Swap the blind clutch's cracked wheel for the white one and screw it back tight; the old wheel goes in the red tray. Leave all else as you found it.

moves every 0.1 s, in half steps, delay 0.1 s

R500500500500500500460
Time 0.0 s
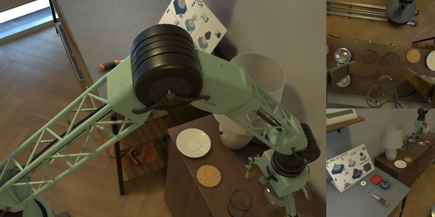C551 R593776377500600500461500592176e503615366

R496502506499498498460
R488502514497494497460
R475502530491486493460
R465504545487478490460
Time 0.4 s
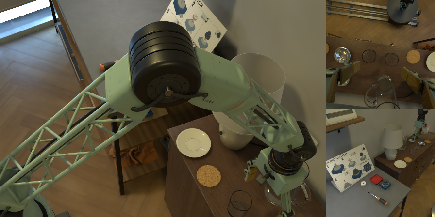C551 R590777379502600497456503590137e501613369

R455504560484472487460
R452506561481470486460
R449506565481470486460
R450504566481470486468
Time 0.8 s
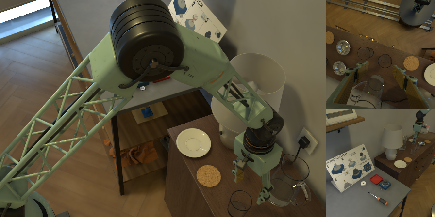C551 R580778392515598487439519577079e492608381

R447506565482470488500
R448506567482470488500
R447506565482468488500
R448508567481468486500
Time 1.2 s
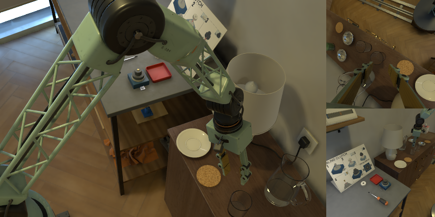C551 R570779404527594480428534561062e484605391

R448508567481470486500
R449508569482470488500
R447506570480470489500
R445508571479470487500
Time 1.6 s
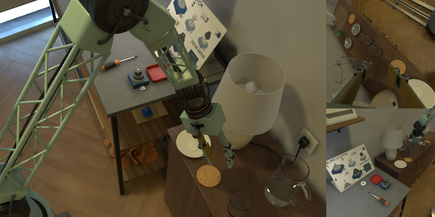C551 R559781419542587475421549538062e476604405

R445508571481470486500
R447508570482470488500
R445508571480470489500
R444508573479470487500
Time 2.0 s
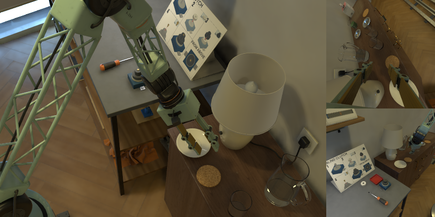C551 R545782435558577474422562508062e465608425

R443508571481472486500
R444508573481472486500
R443510576479470487500
R441510577479470487500
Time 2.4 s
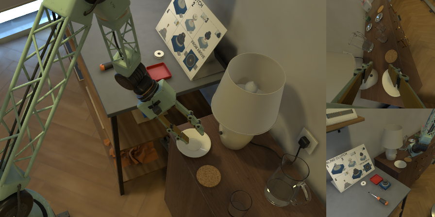C551 R535784449570568477429569486062e457612439

R441508577479472485500
R440508575479472485500
R442508578479472485500
R441508577479472485500
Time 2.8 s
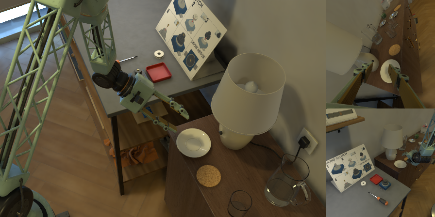C551 R521785465581556483442572461062e445621457

R440510579479470485500
R438508580479470485500
R438508580479472485500
R436510581479472485500
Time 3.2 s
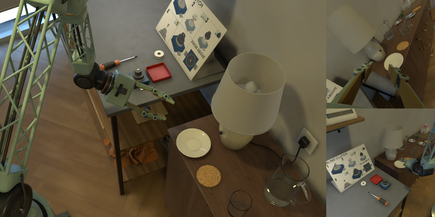C551 R508787482589545493460569439062e431631472

R437510583479472485500
R436508585478472483500
R436510585478472483500
R434510586478470483500
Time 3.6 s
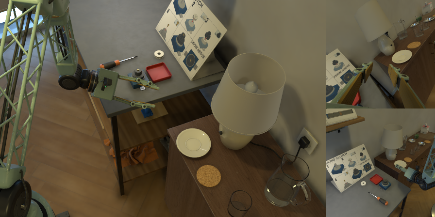C551 R492789501594532506484559421062e411644486

R434510586478472483500
R432508587478472483500
R431508589478472483500
R432508587478472483500
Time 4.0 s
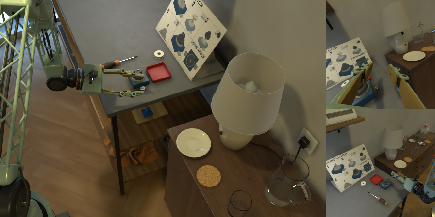C551 R478791520595523519507545411062e397654493

R432510587478472483500
R433510589478472483500
R431508589478472483500
R433510589478472483500
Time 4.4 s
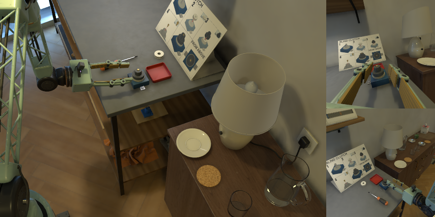C551 R463793538593516533528527408062e385662498

R431508589480472482500
R432510587480474482500
R433514584480476484500
R440522579481478486500
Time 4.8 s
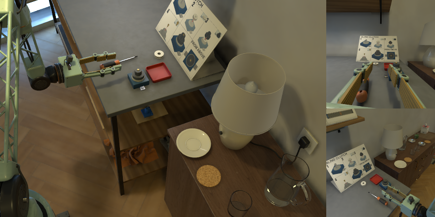C551 R448795556589510545545508411062e375670500

R458530556487482490500
R481534527493488494500
R497528508
hold
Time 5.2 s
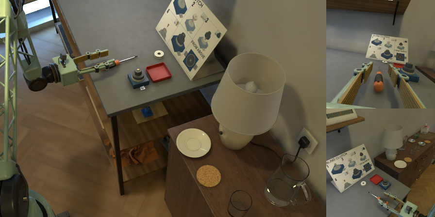C551 R442801564586508551551499414062e372678503

hold
hold
hold
R499508498
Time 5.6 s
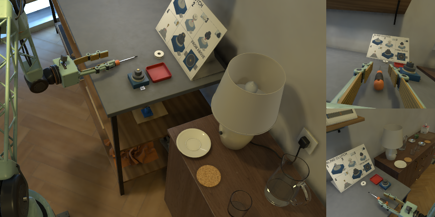C551 R442802564585508552552500415062e372678503

R499518498
R497534497
R496542495
R494536496
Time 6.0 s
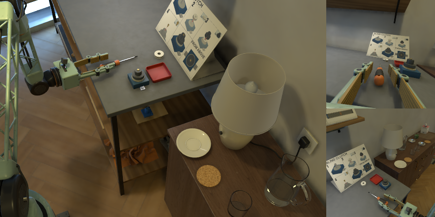C551 R441807563585509552552500415062e372681504

R497524497
R500512500
R500504500
hold
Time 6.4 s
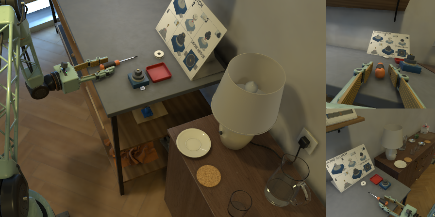C551 R441811563585508552552500415062e371687506

R500500500501498502460
R500500500500498500460
R500500500500500500460
hold
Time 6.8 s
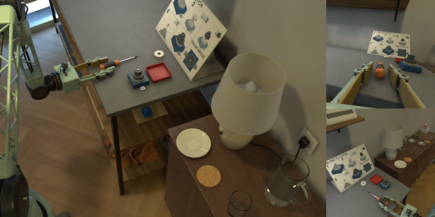C551 R441811563585508553553500415057e371686506

R500500500500500500460
R500500500500500500463
hold
hold
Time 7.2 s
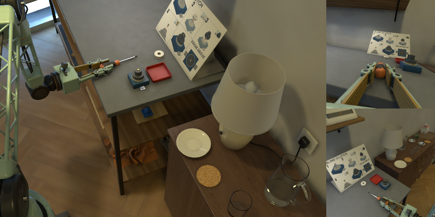C551 R441811563585508553553500415032e371686506

hold
hold
R500484500501502502500
R498468501502504506500
R494454502505512513500
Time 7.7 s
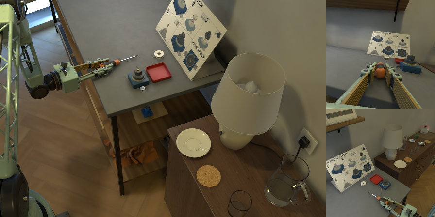C551 R441809563585509552552501415031e371686506

R492448506508520520500
R490448508510526524500
R492452508511526526500
R496456506511526528500
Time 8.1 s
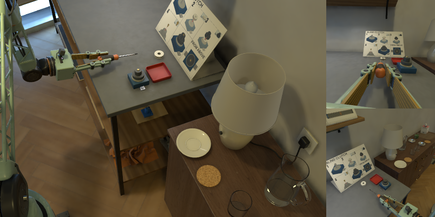C551 R439798564590520538535515408031e369667498

R498456505513524527500
R502456506513524527500
R505456507513526527500
R509454505513526527500
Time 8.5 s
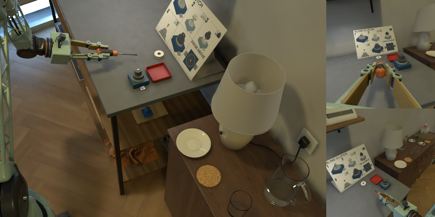C551 R439788565591536523513529405031e371654491

R510454502513524527500
R515454500513524525500
R517456499511524526500
R519456499511524526500
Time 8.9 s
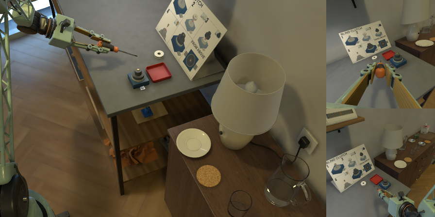C551 R442779565585551510489537408031e378642485

R523456497513526527500
R524456496513526527500
R527458493513526525500
R528456490513524525500
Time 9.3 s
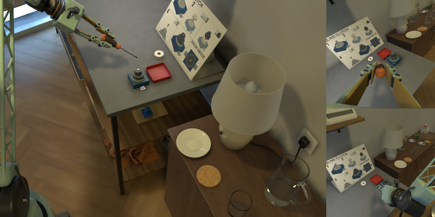C551 R447770564574567500464540416031e388632478

R532458489513524525500
R535460485513526527500
R535462485513526527500
R536464483513526525500
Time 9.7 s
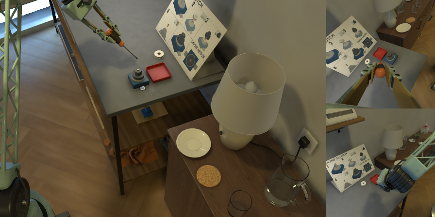C551 R454761562560580495442538428031e399624471

R537464480511526526500
R540468477511526528500
R542468476513526527500
R541470474513524527500
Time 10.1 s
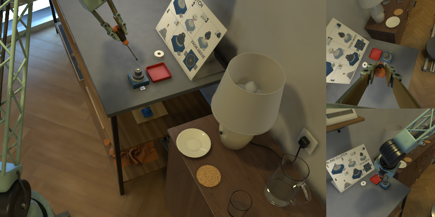C551 R462754557541591493423531444031e411617463

R542472472511524526500
R543474467511526526500
R543476467511526526500
R542478465513526527500
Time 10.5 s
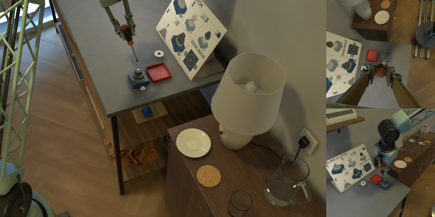C551 R471749551522597495409519462031e423612455

R541484463513526527500
R540496462511524526500
R537504463510522524500
R526520474506516515500
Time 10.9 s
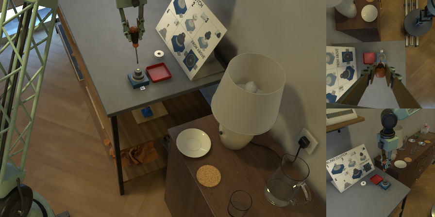C551 R478747545505600500403505478031e432609448

R514526486503508507500
R501520497
hold
R500498500
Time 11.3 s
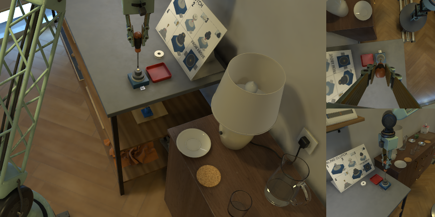C551 R481751542499600502401500484031e438609446

hold
hold
hold
R499508498
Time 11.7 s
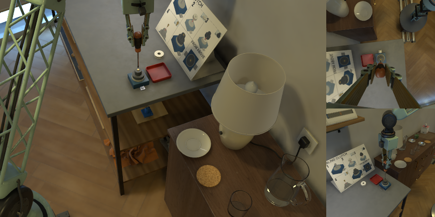C551 R481751542500600502401500483031e438609446

R501514497
R502518499
R502516499498494501500
R502510499500466500500
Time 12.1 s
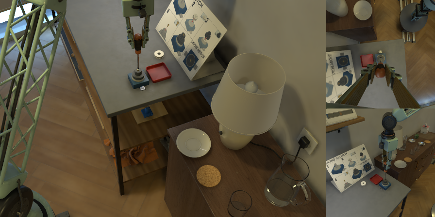C551 R481754542499600502402500482031e438610447

R503508501500436500500
R501508502499420498500
R502508504497416499500
R499508503499416498500
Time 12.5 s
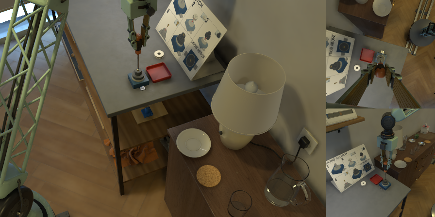C551 R481754542498600502419499441031e439611447

R501508502500416500500
R499508503500416500500
R499508503499416498500
R499508503499416498500
